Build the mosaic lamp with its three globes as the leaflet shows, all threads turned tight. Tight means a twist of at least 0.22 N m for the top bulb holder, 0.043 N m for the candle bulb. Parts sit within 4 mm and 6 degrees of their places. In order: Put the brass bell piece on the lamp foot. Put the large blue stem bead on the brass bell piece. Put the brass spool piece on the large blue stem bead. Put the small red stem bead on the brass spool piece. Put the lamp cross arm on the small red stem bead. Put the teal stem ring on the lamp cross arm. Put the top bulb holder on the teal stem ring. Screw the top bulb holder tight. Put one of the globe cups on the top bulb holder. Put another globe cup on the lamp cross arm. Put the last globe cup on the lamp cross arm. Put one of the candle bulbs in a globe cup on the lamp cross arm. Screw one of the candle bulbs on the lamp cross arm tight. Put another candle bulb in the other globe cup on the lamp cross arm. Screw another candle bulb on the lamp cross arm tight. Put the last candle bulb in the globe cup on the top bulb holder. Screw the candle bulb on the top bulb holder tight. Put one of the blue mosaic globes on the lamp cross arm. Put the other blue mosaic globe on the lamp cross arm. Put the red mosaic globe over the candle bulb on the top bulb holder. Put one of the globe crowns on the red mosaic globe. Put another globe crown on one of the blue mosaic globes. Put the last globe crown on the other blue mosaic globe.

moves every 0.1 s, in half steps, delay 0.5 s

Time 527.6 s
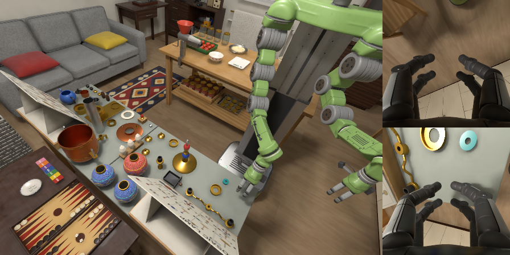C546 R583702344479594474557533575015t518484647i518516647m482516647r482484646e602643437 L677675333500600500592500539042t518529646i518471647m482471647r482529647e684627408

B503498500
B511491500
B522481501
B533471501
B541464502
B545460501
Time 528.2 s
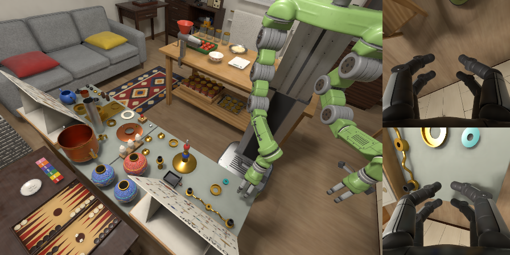C546 R582702344479594473557534574015t518484647i518516647m482516647r482484646e602644438 L677675333500600500592500539042t518529646i518471647m482471647r482529647e685627408

B543461501
B538466501
B530474502
B520483501
hold
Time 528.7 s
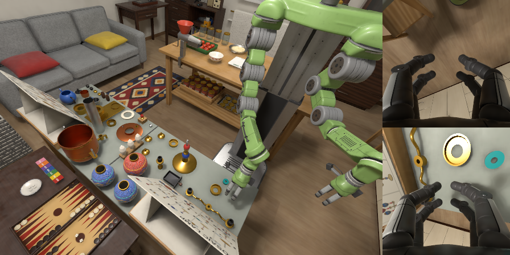C546 R564702339479594473557535575015t518484647i518516647m482516647r482484646e586644434 L659675328500600500592500540042t518529646i518471647m482471647r482529647e669627405

hold
hold
hold
hold
hold
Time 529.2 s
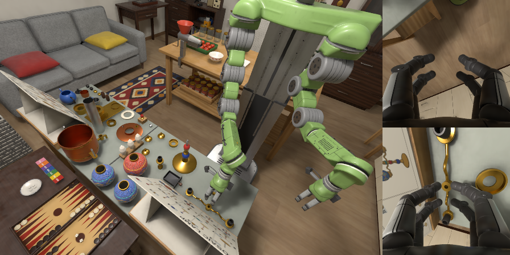C546 R542702334480594473557534575015t518484647i518516647m482516647r482484646e563644428 L637675323500600500592500540042t518529646i518471647m482471647r482529647e646627400

hold
hold
hold
hold
R500502502
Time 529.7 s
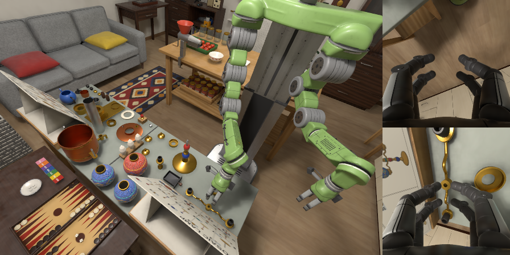C546 R544702334479594473557534575015t518484647i518516647m482516647r482484646e563644428 L639675323500600500592500540042t518529646i518471647m482471647r482529647e645627399

R499518496
R498536490
R498548486500498500500
R496550487
R494542489
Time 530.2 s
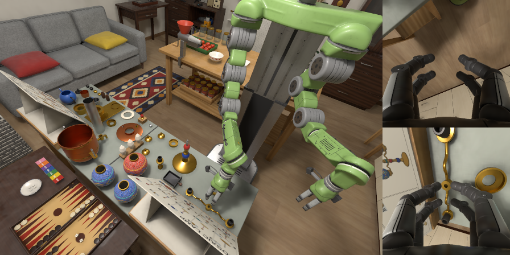C546 R544702334479594473557534575015t518484647i518516647m482516647r482484646e563644428 L639675323500600500592500540042t518529646i518471647m482471647r482529647e645627399

R493530493t500504500i500497500m500497500r500503500
R496516497t500506500i500495500m500495500r500505500
R498506502t500506500i500495500m500494500
Rt500506500i500494500m500494500r500505500
Rt500501499i500494500m500494500r500505500
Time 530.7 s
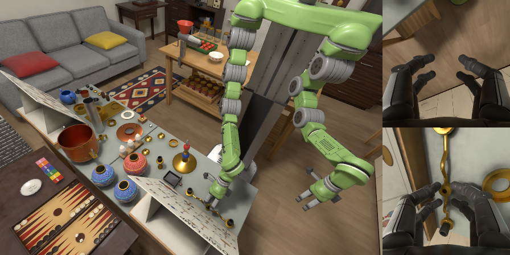C546 R543713330479594473556534576015t518484647i518516647m482516647r482484646e562641424 L638675323500600500592500540042t518529646i518471647m482471647r482529647e645627399

Ri500499500m500499500r500505500
Rt500508497i500491496m500491496r500508497
R500500502t500515494i500484491m500483491r500516491
Rt500519491i500477487m500476487r500523487
hold
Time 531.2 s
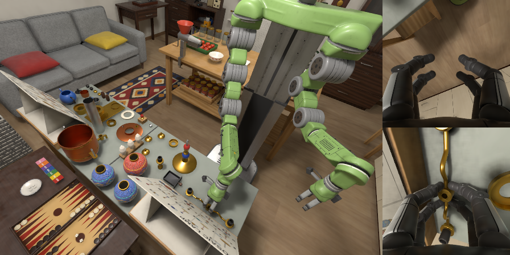C546 R542716329479594473556534575005t518489648i518510648m482510648r482489647e562640422 L638675323500600500592500540042t518529646i518471647m482471647r482529647e645627399

hold
R501490504t500517492
R501478506
R496460512
R492446523
R488424543
R479404560
R471394571500498500500
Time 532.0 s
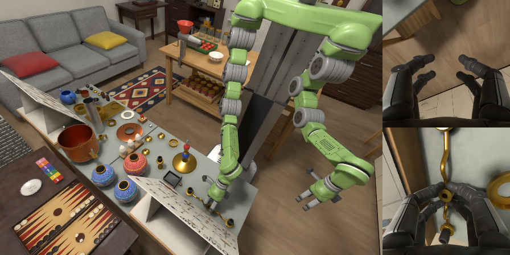C546 R542715330479594473556534576001t518492647i518509646m482509647r482491646e562640422 L638675323500600500592500540042t518529646i518471647m482471647r482529647e645627399

R464394578i500483491m500482490r500517491
R458400581t500513493m500482490
R455406582i500482491r500517491
R450410588502498500500
R448412593
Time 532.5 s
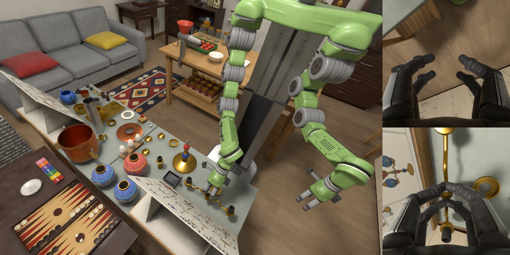C546 R539697339479594472556535575000t518496645i518504644m482504644r482496644e561646432 L638675323500600500592500540042t518529646i518471647m482471647r482529647e645627399

R445422599
R442434603t500511494i500485493m500485492r500514493
R442458605504498499500t500504498i500496498m500495498r500504498
R447478599t500500499i500501500m500500499r500499500
R458496579m500500499
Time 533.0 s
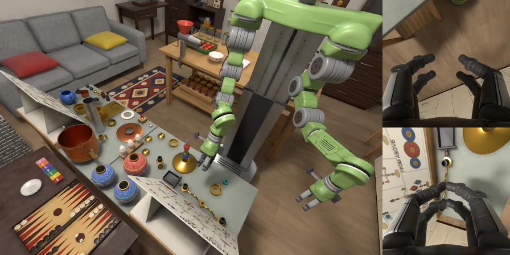C546 R528672360480593471554535576000t518495646i518505645m482505645r482494645e559648444 L638675323500600500592500540042t518529646i518471647m482471647r482529647e645627399

R472504554
R486506528
hold
Rt500501501i500500502m500500502r500500502
hold
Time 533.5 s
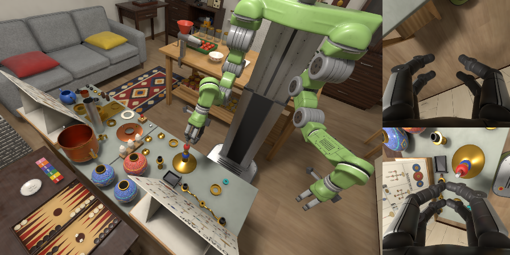C546 R514660385481594471554535577000t518493646i518506645m482506645r482493645e556646457 L638675324500600500592500540042t518529646i518471647m482471647r482529647e645627399

Rt500493501i500507501m500507501r500494501
R507496495t500490500i500509500m500510500r500491500
R513496482m500509500r500492500
R524498459m500505500r500496500
R536504439t500499500
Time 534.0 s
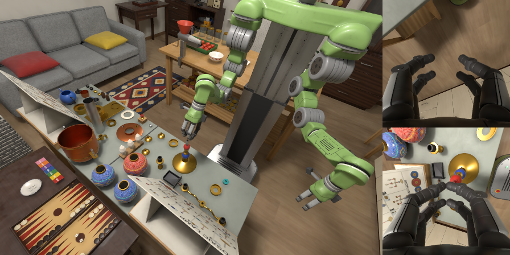C546 R512661390481594472554534577000t518493646i518507646m482507646r482492646e557647461 L638675323500600500592500540042t518529646i518471647m482471647r482529647e645627399

R544518422t500501500
R548536412498502500500
R546554412498504502500
R543566415498508502500
R540574419498508500500m500499500
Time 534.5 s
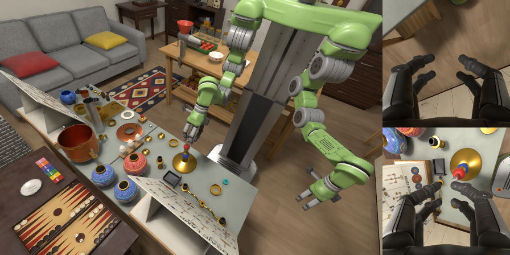C546 R515661384481594472554534577017t518483647i518516647m482516647r482484647e556646458 L638675324500600500592500540042t518529646i518471647m482471647r482529647e645627399

R538580421498508500500
R536584424496510499500i500499500
R533586426496510499500
R530580434496508499500
R527572441
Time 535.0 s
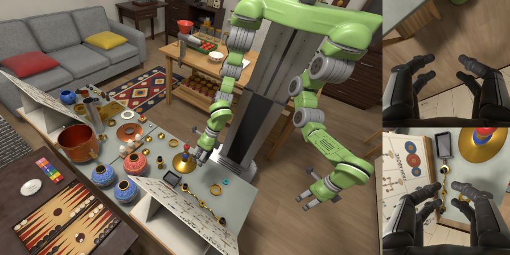C546 R527674361479594474557534575016t518484647i518517647m482517646r482484647e558648446 L638675323500600500592500540042t518529646i518471647m482471647r482529647e645627399

R518556458496502499500
R512538473
R506518489
hold
hold
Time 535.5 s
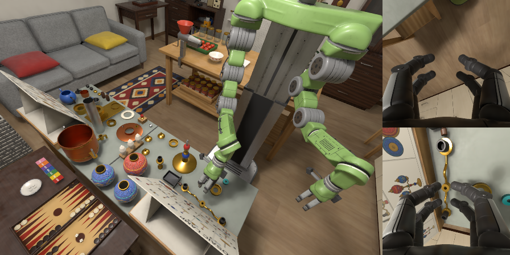C546 R535695342477594476562534571015t518484647i518516647m482516646r482484647e560647434 L638675323500600500592500540042t518529646i518471647m482471647r482529647e645627399

hold
hold
R495518495
R491538491
R488548488
